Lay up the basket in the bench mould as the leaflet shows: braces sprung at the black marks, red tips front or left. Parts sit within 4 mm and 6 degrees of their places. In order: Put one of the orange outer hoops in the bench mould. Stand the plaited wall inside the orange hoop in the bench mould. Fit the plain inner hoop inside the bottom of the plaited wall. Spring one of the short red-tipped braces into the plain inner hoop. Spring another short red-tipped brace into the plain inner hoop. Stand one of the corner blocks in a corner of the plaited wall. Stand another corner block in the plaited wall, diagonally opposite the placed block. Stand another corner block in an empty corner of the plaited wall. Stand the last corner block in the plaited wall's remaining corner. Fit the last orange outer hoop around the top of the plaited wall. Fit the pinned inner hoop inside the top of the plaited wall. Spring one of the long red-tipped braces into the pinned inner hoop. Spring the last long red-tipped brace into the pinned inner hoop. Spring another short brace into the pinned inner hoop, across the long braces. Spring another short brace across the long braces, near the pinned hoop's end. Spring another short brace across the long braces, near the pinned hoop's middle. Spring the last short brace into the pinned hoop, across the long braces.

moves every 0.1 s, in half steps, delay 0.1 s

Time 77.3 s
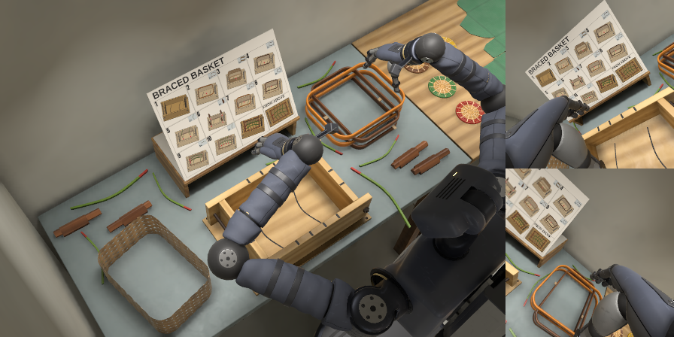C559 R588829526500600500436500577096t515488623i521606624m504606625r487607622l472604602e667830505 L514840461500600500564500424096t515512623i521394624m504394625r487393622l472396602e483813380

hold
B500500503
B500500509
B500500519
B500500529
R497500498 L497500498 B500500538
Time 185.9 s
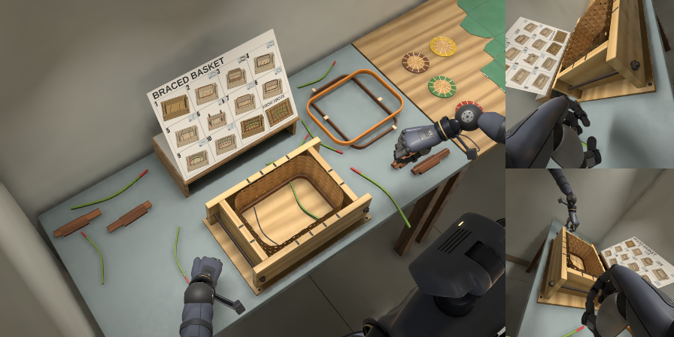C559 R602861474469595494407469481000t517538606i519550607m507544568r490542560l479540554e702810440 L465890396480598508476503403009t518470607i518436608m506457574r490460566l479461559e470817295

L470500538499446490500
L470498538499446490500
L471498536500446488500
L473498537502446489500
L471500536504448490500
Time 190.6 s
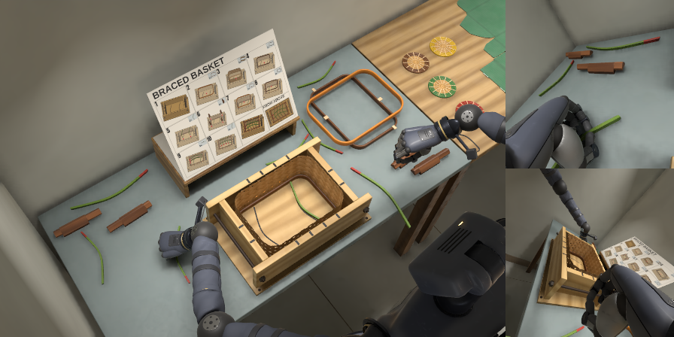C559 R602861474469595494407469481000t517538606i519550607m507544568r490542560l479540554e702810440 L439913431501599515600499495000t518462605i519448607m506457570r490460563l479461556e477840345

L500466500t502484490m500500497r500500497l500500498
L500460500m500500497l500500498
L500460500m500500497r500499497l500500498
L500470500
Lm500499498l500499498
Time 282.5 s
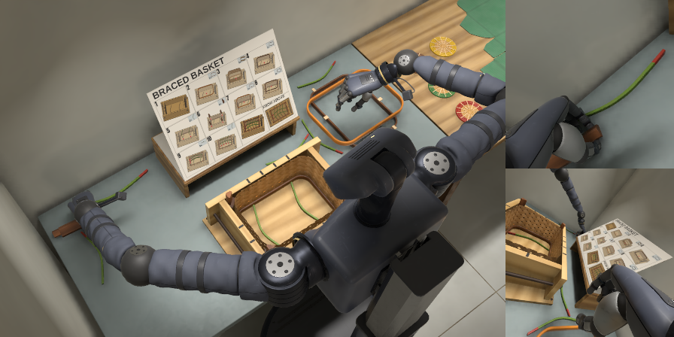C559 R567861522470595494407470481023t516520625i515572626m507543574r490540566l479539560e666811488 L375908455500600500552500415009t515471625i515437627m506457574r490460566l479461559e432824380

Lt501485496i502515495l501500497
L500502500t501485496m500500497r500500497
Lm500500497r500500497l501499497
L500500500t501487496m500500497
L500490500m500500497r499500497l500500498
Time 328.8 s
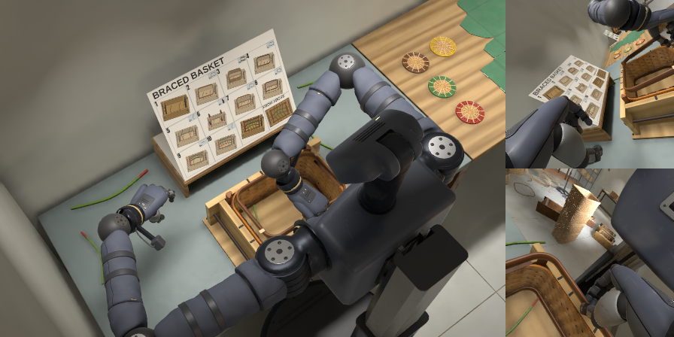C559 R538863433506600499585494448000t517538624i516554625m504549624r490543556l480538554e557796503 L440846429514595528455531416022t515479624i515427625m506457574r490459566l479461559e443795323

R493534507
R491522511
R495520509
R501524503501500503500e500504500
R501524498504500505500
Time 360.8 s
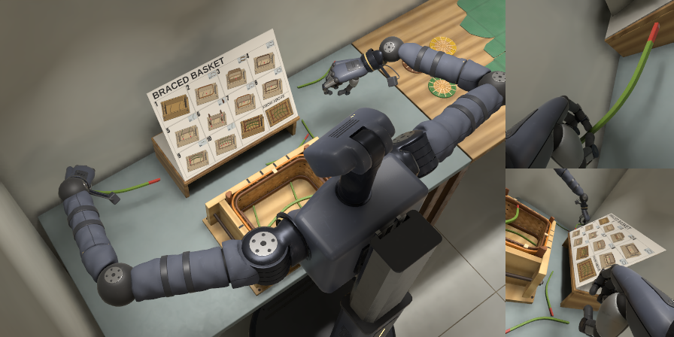C559 R558861535470595494407469482008t517530607i518564608m507544574r490540566l479539560e657811500 L376875457470595503488499401000t517464606i519446608m507455562r490458556l479462554e423816365

L600472474499546497500
L603480477498548499500e510488461
L606486480498548499500e510490469
L606490480498546499500e508490472
L608494481498546499500e509496477
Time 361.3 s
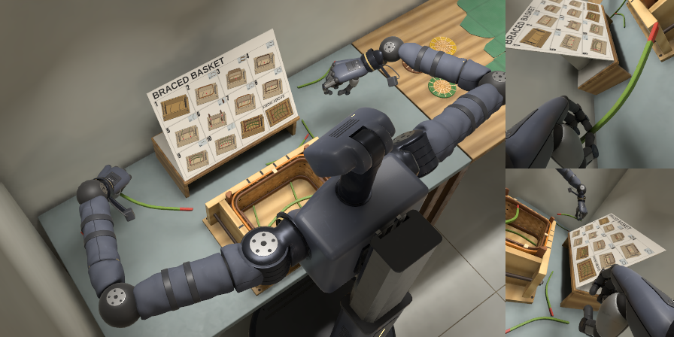C559 R558861535470595494407469482008t517530607i518564608m507544574r490540566l479539560e657811500 L403868451474595515447498415000t517464606i519446608m507455562r490458556l479462554e426813352

L608494481498546499500
L608496481497548498500
L606498483498548499500
L605500485498546499500
L605502485498546499500
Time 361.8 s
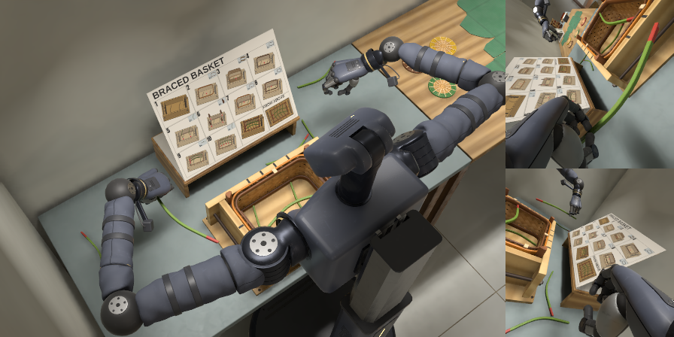C559 R558861535470595494407469482008t517530607i518564608m507544574r490540566l479539560e657811500 L432867447481595523417497445000t517464606i519446608m507455562r490458556l479462554e428812348

L605500485498548499500
L607500486498546499500
L606502488498546499500
L605502489498546499500e485502540
L603500493500546500500e484500556
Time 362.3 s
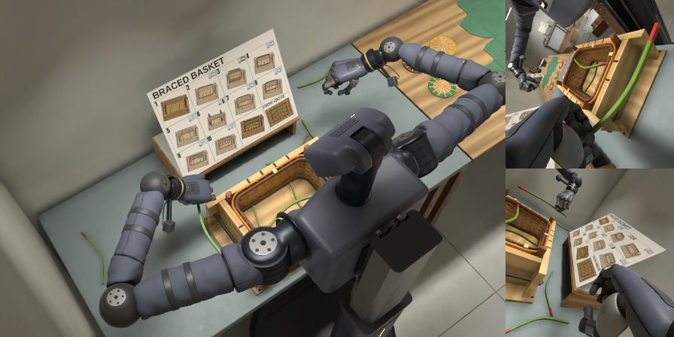C559 R558861535470595494407469482008t517530607i518564608m507544574r490540566l479539560e657811500 L461867444492596528401496485000t517464606i519446608m507455562r490458556l479462554e426813352

L604498495500546500500
L605500496498546499500
L606500499498546499500
L606500504500546500500
L605500508500546500500e503510626
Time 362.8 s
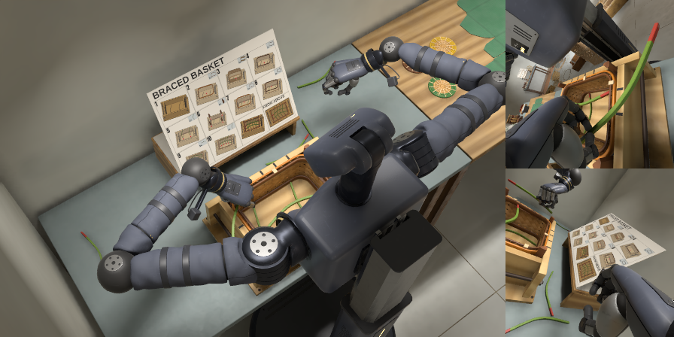C559 R558861535470595494407469482008t517530607i518564608m507544574r490540566l479539560e657811500 L490867444504596528404496528000t517464606i519446608m507455562r490458556l479462554e422815372

L604500514501546498500e515508636
L601500522501546498500e528508642
L599500534500546500500
L594500546500546500500
L586500559500546500500
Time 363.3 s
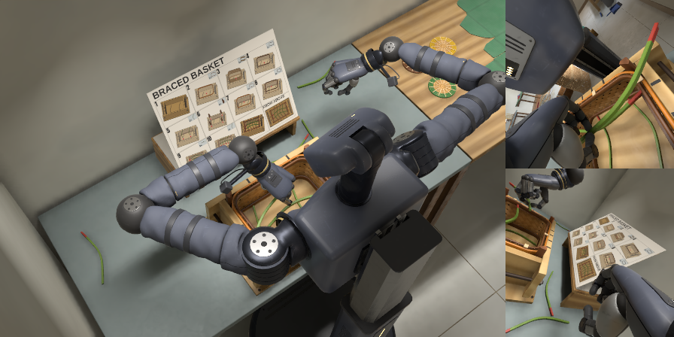C559 R558861535470595494407469482008t517530607i518564608m507544574r490540566l479539560e657811500 L517867450515596524425495566000t517464606i519446608m507455562r490458556l479462554e427818410

L578500571501546498500e585506622
L573504575503544499500e593504608
L567510571502542501500e594504592
L547524550502532501500
L525534527502520501500
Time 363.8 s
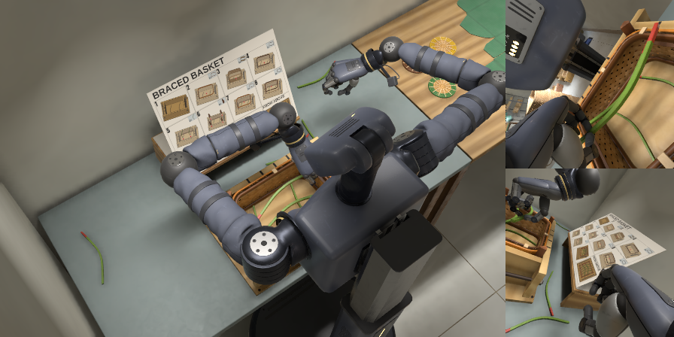C559 R558862535470595494407469482008t517530607i518564608m507544574r490540566l479539560e657811500 L537869469524596516457496590000t517464606i519446608m507455562r490458556l479462554e450820442

L508526510
L502510501501502498500
hold
hold
hold
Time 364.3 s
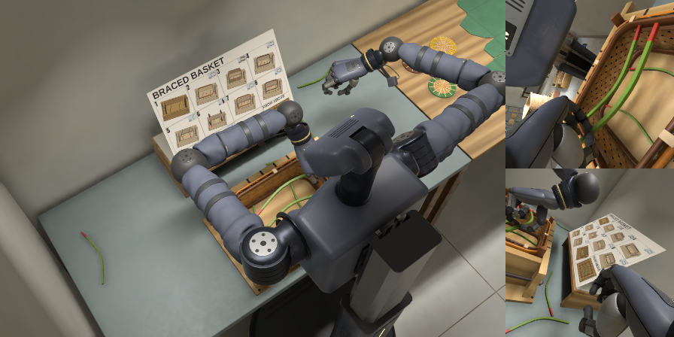C559 R558861535470595494407469482008t517530607i518564608m507544574r490540566l479539560e657811500 L539873471525596515463495593000t517464606i519446608m507455562r490458556l479462554e456823446

hold
L497498501
hold
hold
hold
L499498497496504502500
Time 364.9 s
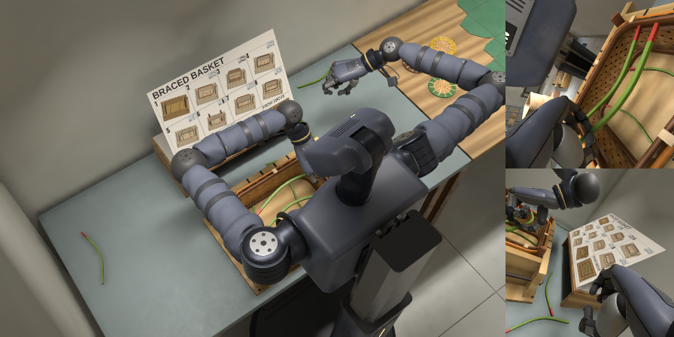C559 R558861535470595494407469482008t517530607i518564608m507544574r490540566l479539560e657811500 L539873471525596515462495593000t517464606i519446608m507455562r490458556l479462554e456823446

L499500497493506503500
L498514496
L494528494499502497500
L493524493503502495500
L490514494503500495500
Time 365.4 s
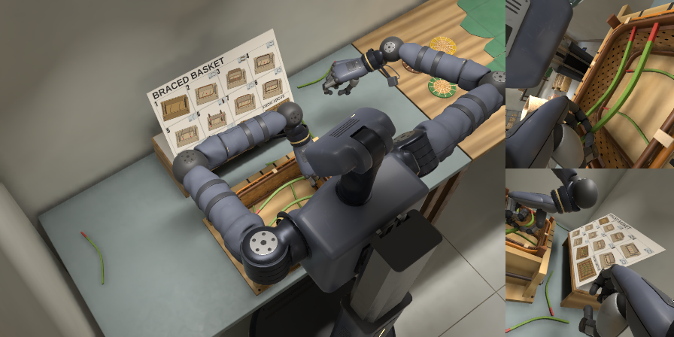C559 R558861535470595494407469482008t517530607i518564608m507544574r490540566l479539560e657811500 L538877470526596512465498594000t517464606i519446608m507455562r490458556l479462554e457825446

L491506495
L493502496
L491500495500504500500
L490502496500506500500
L489502495499506502500
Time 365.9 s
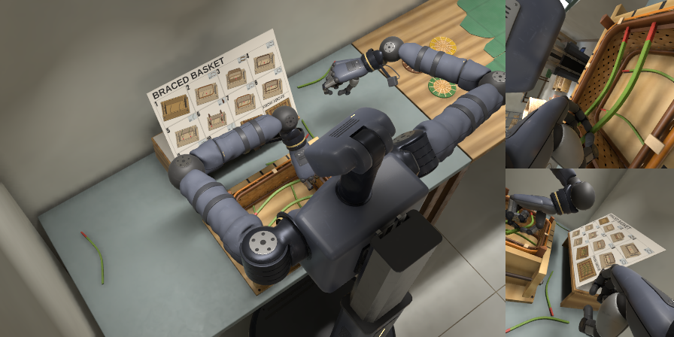C559 R558861535470595494407469482008t517530607i518564608m507544574r490540566l479539560e657811500 L536878469528595513467497594000t517464606i519446608m507455562r490458556l479462554e454827444

L487504494498506503500e497490501
L491506495498504503500
L495508497498502503500
L497512498496500507500
L498516499495500509500
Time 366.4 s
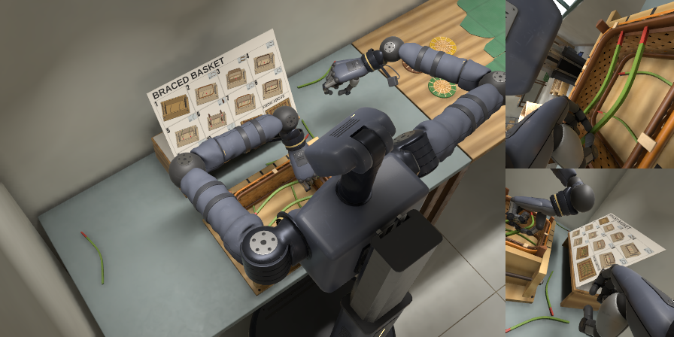C559 R558861535470595494407469482008t517530607i518564608m507544574r490540566l479539560e658811500 L535879468525596510470498595000t517464607i519446608m507455562r490458556l479462554e454826444

L500518500495500509500
L503514499496500507500
L505510503499498506500
L507504507
L509500508
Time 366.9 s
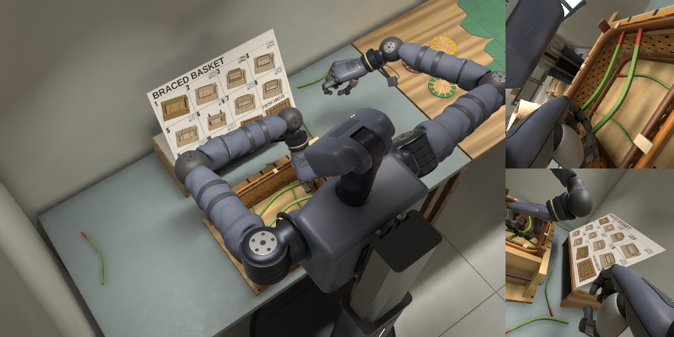C559 R558861535470595494407469482008t517530607i518564608m507544574r490540566l479539560e657811500 L535883468519598507469499595000t518464607i519446608m507455562r490458556l479462554e458826447

L509500505
L505500503
hold
hold
L502498501507498504500
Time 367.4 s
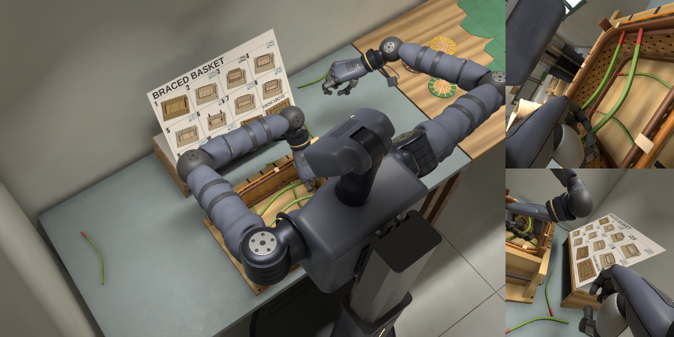C559 R558861535470595494407469481008t517530607i518564608m507544574r490540566l479539560e657811500 L536883469519598507469499595000t518464607i519446608m507455562r490458556l479462554e459826448

L501498498514498508500
L499498497516500512500
L498496496516500512500
L498496496509500508500
L498498499503500502500
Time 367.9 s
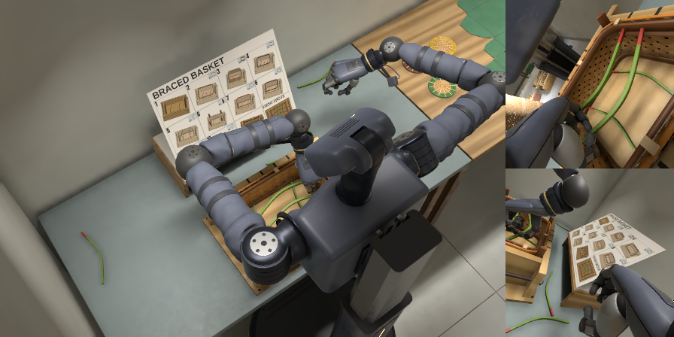C559 R558861535470595494407469482008t517530607i518564608m507544574r490540566l479539560e657811500 L536882469510598519469485594000t518464607i519446608m507455562r490458556l479462554e459823448

hold
L500500500
Lt500493497i501506497
Lt500498499i500502499
Lt500501500i500499500
Lt500502500i500498500
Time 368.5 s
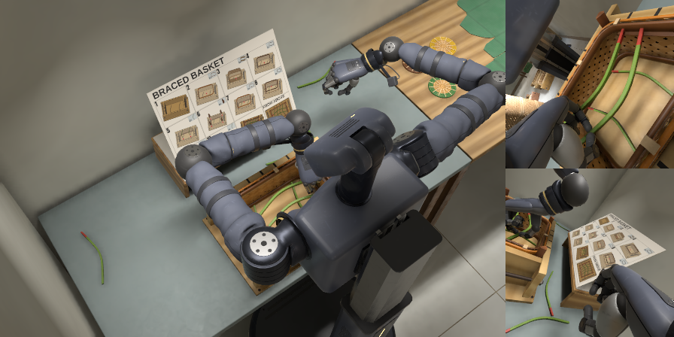C559 R558861535470595494407469482008t517530607i518564608m507544574r490540566l479539560e657811500 L536882469510598519469485594000t518464607i519446608m507455562r490458556l479462554e459822448

Lt500504500i499496500
Lt500505501i499495500
Lt500506501i499492500m500501505r500500503l500499503
Lt499502500m500502507r500501504l500500503
Lm500501508r500502507
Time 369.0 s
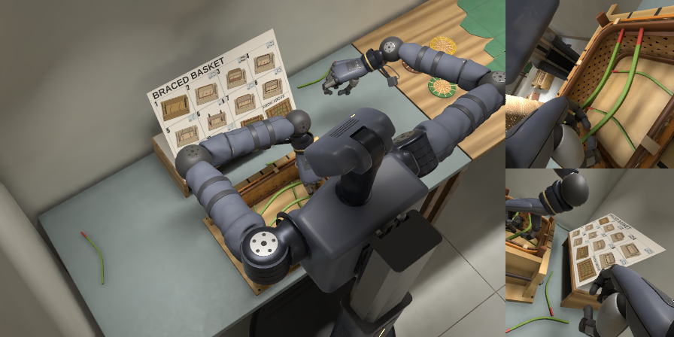C559 R558861535470595494407469482008t517530607i518564608m507544574r490540566l479539560e657811500 L536882469510598519469485594008t518470607i518439608m507456565r490458558l479462555e459822448

Li500499500m500500506r500501505l501500502
Lm500500505r500501505
Lr500500502l500499501
L501496498r500500502l500499501
L501484498
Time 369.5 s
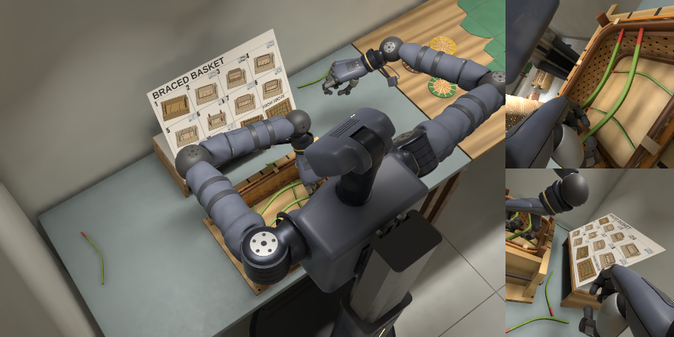C559 R558861535470595494407469482008t517530607i518564608m507544574r490540566l479539560e657811500 L536882469510598519469485594008t517470607i518436608m507457574r490460565l479462558e459822448

L498470499l500499501e496474502
L498460499e496468502
L498456499499498502500e499476502
L487454490495486501500e486480492
L473454479490472501500
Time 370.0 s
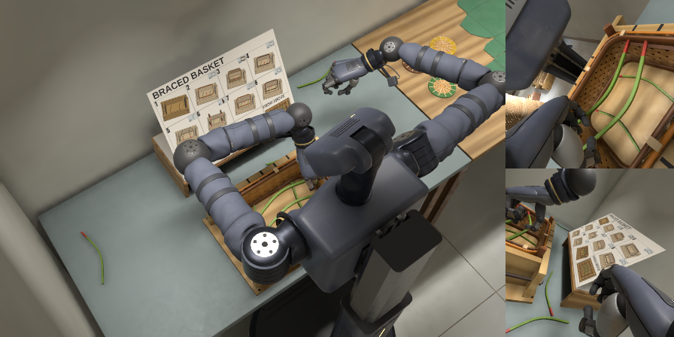C559 R558861535470595494407469482008t517530607i518564608m507544574r490540566l479539560e657811500 L535873469509598519468485594008t517470607i518436608m507457574r490460566l478461559e458817448

L447468460486462503500
L426486445483456501500
L416498437481452500500e408504409
L416502434480452497500e414500398
L418504438482454496500
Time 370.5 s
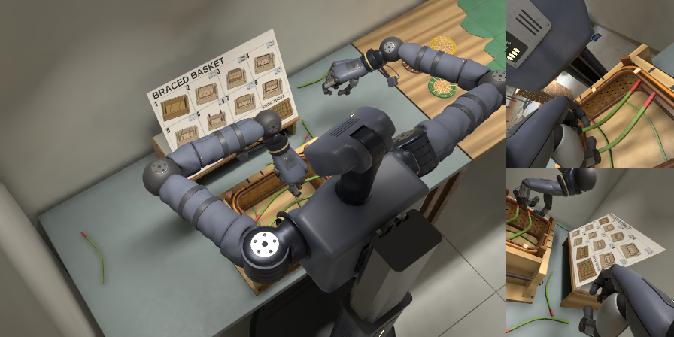C559 R558861535470595494407469482008t517530607i518564608m507544574r490540566l479539560e657810500 L518867455503600507435497576008t517470607i518436608m507457574r490460566l478461559e441815433

L424510444483456497500
L445522459486464496500
L466530475489474495500
L486522489494486499500
L497508498497494501500
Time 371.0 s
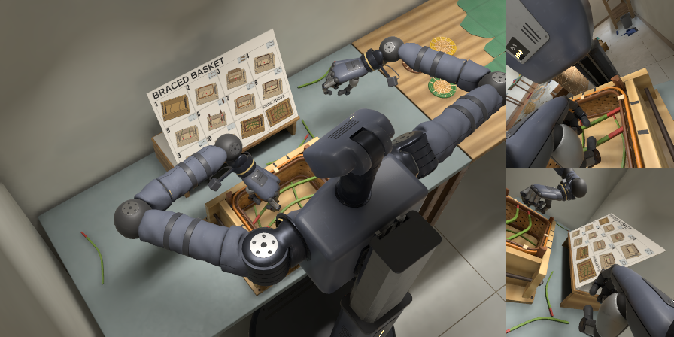C559 R558861535470595494407469482008t517530607i518564608m507544574r490540566l479539560e658811500 L504872443508600496414509550008t517470607i518436608m507457574r490460566l478461559e426818407

hold
L500500500
L500504500
L500520500500502500500
L502536501e504512505
